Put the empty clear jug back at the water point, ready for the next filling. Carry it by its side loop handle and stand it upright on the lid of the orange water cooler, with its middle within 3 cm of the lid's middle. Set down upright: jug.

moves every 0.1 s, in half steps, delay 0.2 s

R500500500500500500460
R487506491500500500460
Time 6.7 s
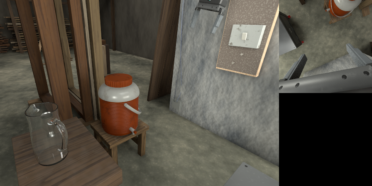C524 R570513450477597505448484584110e598389374

R465514477499498502460
R440524464496494505500
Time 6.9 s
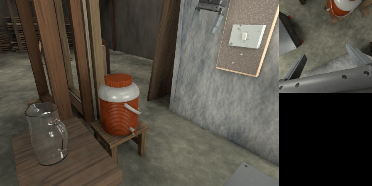C524 R570513450477597505448484584110e598389374

R425534453496492509500
R417540447495490511460
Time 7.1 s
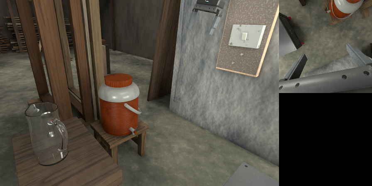C524 R563516446476597503446484583105e596389375

R414542445493488513460
R413542447492486514460
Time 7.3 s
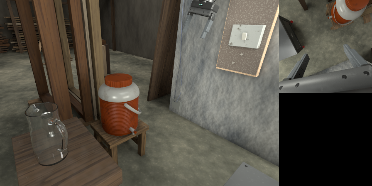C524 R557519442473596501445483582092e595390375

R416542446492486514460
R417544447492486514466
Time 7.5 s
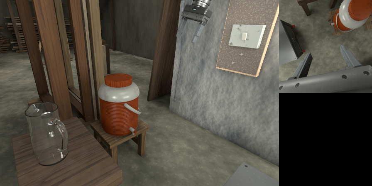C524 R547524436468595497441483579074e593391377

R416546449492486514500
R416548449492486514500
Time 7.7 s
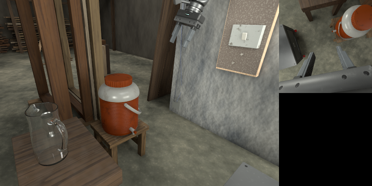C524 R536530429463593492437482576051e591396382

R417548447492486514500
R417548447492486514500
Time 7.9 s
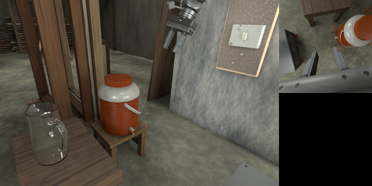C524 R529534425460591488435481574038e590398385

R419548449492488514500
R419550449492488514500
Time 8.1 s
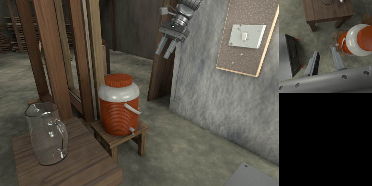C524 R518540418455588482432480570035e587406392

R420550450494486515500
R420552450494486515500e484576550
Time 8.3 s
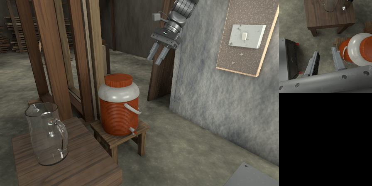C524 R512544413453586479430479568035e586409394

R422552451493488513500e479580546
R422552448493488513500e473584540
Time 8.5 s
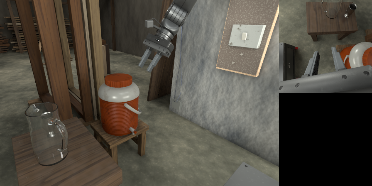C524 R503550408450582474428476565035e583416399

R420552450492486514500e468586534
R422554451492486514500e464590529
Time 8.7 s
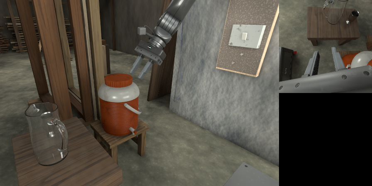C524 R492557401447578468425474561035e579429406

R423554449492488514500e462592522
R425554450492488514500
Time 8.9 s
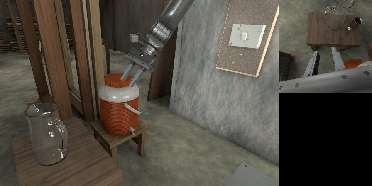C524 R484563396445575463423472558035e575439409

R425556450492486514500
R425556450494486515500
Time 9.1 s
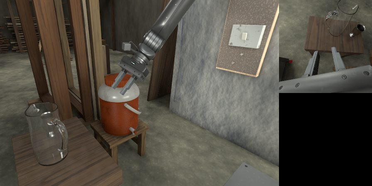C524 R477567391443572459422471556035e573444410

R426556449494488515500
R428556450493490513500
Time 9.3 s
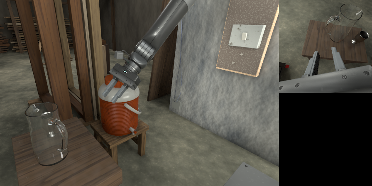C524 R469574386442567454421468552035e567454411

R431554452496490509500
R443548459497492508500
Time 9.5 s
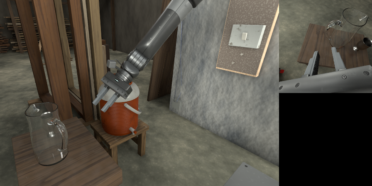C524 R459581379441562449420465549035e560469410

R457538467
R472524480499500502500
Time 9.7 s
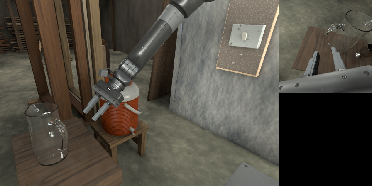C524 R453587374441560446419463547035e554477407

hold
hold
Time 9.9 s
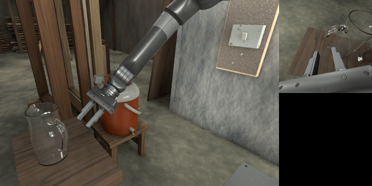C524 R450589372441559445420463546035e552479406

hold
hold
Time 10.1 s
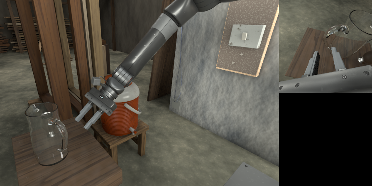C524 R449590372441559445420463547035e551481405

R485514487
R471528472
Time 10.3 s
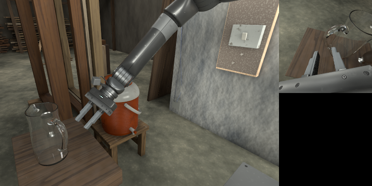C524 R449590372441559445420463547035e551481405

R459542458
R453546459
